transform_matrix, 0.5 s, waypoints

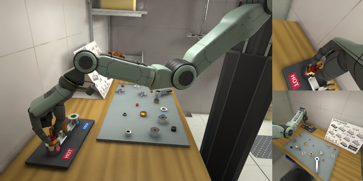R 761 -342 90, 3 -1 -100, 96 -29 4, 0, tips 7 43 149, 33 67 150, 8 54 84, -14 50 76. Base. Camera 896 143 456, -67 -62 -41, -69 72 5
matrix: 0.289 0.957 0.034 0.761 0.957 -0.289 -0.010 -0.342 0.000 0.036 -0.999 0.090; gripper: 0.000; thumb: 0.007 0.043 0.149; index: 0.033 0.067 0.150; middle: 0.008 0.054 0.084; ring: -0.014 0.050 0.076
base: 0.000 0.000 0.000

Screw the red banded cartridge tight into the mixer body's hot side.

matrix: 0.289 0.957 0.033 0.761 0.957 -0.289 -0.010 -0.342 0.000 0.035 -0.999 0.089; thumb: 0.024 0.052 0.145; index: 0.023 0.059 0.146
